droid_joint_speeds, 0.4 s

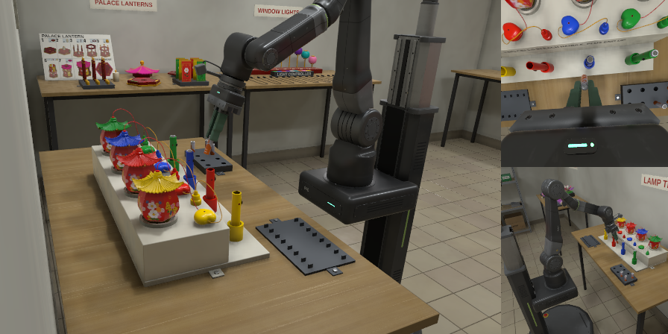R joints -11 20 96 -6 45 16, 546 7 158, 34 -2 -94, -3 -100 1, 13. Torso joints 365. Base. Camera 977 973 460, -46 -82 -34, -88 48 5

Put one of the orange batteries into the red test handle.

[-0.53, 0.03, 0.00, -0.52, -0.22, 0.87, 1.00, 0.000, 0.000, 0.000, 0.000]
